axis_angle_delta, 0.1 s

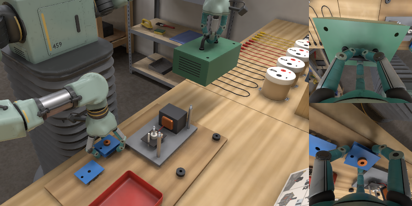R 404 -114 34, 0 8 -100, -1 100 8, 62, tips 0 -38 147, 34 20 147, -34 20 147. L 501 316 295, 0 0 -100, 50 -86 0, 0, tips 0 4 146, 5 -5 146, -5 -4 147. Base. Camera 869 -458 632, -50 63 -60, 77 63 2

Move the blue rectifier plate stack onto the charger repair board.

right position: 0.0 0.0 0.0; gripper: 6.4; thumb: 0.0 -0.2 0.0; index: 0.2 0.1 0.0; middle: -0.2 0.1 0.0
left position: 0.0 0.0 0.1; rotation: -0.98 0.18 0.04 0.1; gripper: 4.8; thumb: 0.0 -3.0 -2.3; index: -3.4 2.1 -3.6; middle: 3.6 2.2 -3.8
base: 0.0 0.0 0.0
